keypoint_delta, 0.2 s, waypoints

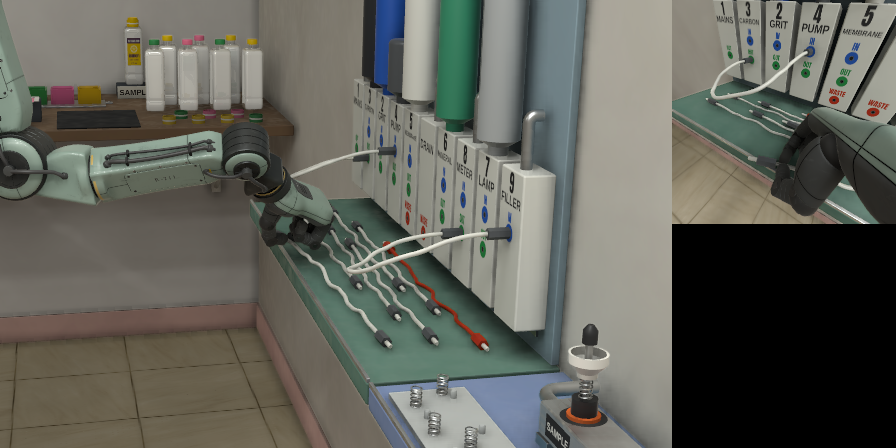R -66 533 1813, -19 88 44, 92 0 40, 0, tips 22 39 129, 26 59 130, 9 54 75, -14 52 67. Camera 552, 0 26 96, 100 -2 0

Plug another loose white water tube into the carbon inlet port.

R500497500497499499505499502t501507497i501494496m500500500r500500500
